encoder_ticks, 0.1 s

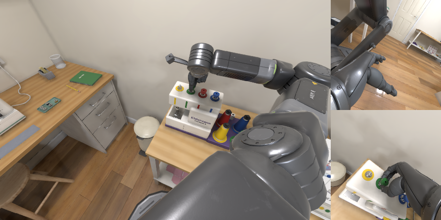R joints 44 84 -39 129 52 -100 94, 362 -439 1024, 1 0 -100, 55 -84 0, 18, tips 14 31 124, 25 63 125, 6 64 125, -10 43 56, -22 42 51. L joints -2 18 -26 31 41 -94 -107, -83 334 539, -77 44 -47, 51 86 -3, 96, tips 15 12 123, 21 -106 124, 4 -106 125, -13 -107 122, -28 -104 102. Torso joints 331. Base. Head -37 49. Camera 59 -49 1419, 51 -40 -76, -61 -80 1
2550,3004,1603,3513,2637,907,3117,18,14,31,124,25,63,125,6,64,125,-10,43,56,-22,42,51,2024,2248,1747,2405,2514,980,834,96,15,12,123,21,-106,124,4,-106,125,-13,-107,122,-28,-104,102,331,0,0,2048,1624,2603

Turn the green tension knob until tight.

2552,2999,1603,3511,2640,901,3114,4,18,50,117,23,53,122,6,55,121,-10,42,56,-22,42,51,2025,2248,1747,2403,2514,981,834,96,15,12,123,21,-106,124,4,-106,125,-13,-107,122,-28,-104,102,331,0,0,2048,1624,2603
